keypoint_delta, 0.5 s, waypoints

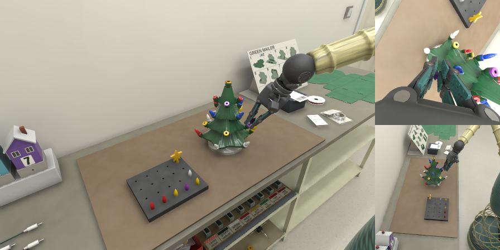R 213 436 684, -43 88 21, -69 -47 55, 11. Base. Camera 1466, -3 54 84, 100 5 0

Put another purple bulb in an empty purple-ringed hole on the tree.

R506503509491494507507505494 B500500500
